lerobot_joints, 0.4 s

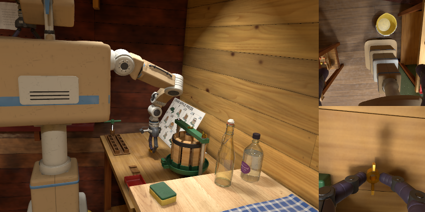R joints 13 71 -46 87 -57 -18 88, 235 -519 849, 0 0 -100, 100 7 0, 17, tips 0 -15 146, 0 18 147. L joints 157 -9 -147 71 -48 83 -104, 391 123 1392, 0 0 -100, 0 -100 0, 126, tips 0 75 146, 0 -74 147. Torso joints 658. Base. Camera -1060 -61 1476, 91 -34 -25, -33 -94 6
{"right_j1.pos": 13.2, "right_j2.pos": 70.7, "right_j3.pos": -46.0, "right_j4.pos": 87.5, "right_j5.pos": -56.9, "right_j6.pos": -17.7, "right_j7.pos": 88.0, "right_grip.pos": 14, "right_thumb_x.pos": 0.0, "right_thumb_y.pos": -15.5, "right_thumb_z.pos": 146.0, "right_index_x.pos": 0.0, "right_index_y.pos": 18.2, "right_index_z.pos": 146.7, "left_j1.pos": 157.3, "left_j2.pos": -8.8, "left_j3.pos": -146.7, "left_j4.pos": 71.1, "left_j5.pos": -48.1, "left_j6.pos": 82.7, "left_j7.pos": -103.9, "left_grip.pos": 100, "left_thumb_x.pos": 0.0, "left_thumb_y.pos": 74.6, "left_thumb_z.pos": 146.0, "left_index_x.pos": 0.0, "left_index_y.pos": -74.1, "left_index_z.pos": 146.5, "t1.pos": 658.3, "forward.pos": 0.0, "left.pos": 0.0, "turn_left.pos": 0.0}

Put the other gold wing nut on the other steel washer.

{"right_j1.pos": 21.0, "right_j2.pos": 82.3, "right_j3.pos": -44.6, "right_j4.pos": 88.9, "right_j5.pos": -65.8, "right_j6.pos": -6.9, "right_j7.pos": 53.9, "right_grip.pos": 1, "right_thumb_x.pos": 0.0, "right_thumb_y.pos": -12.4, "right_thumb_z.pos": 144.9, "right_index_x.pos": 0.0, "right_index_y.pos": 11.2, "right_index_z.pos": 144.7, "left_j1.pos": 157.3, "left_j2.pos": -8.8, "left_j3.pos": -146.7, "left_j4.pos": 71.1, "left_j5.pos": -48.1, "left_j6.pos": 82.6, "left_j7.pos": -103.9, "left_grip.pos": 100, "left_thumb_x.pos": 0.0, "left_thumb_y.pos": 74.6, "left_thumb_z.pos": 146.0, "left_index_x.pos": 0.0, "left_index_y.pos": -74.1, "left_index_z.pos": 146.5, "t1.pos": 658.4, "forward.pos": 0.0, "left.pos": 0.0, "turn_left.pos": 0.0}
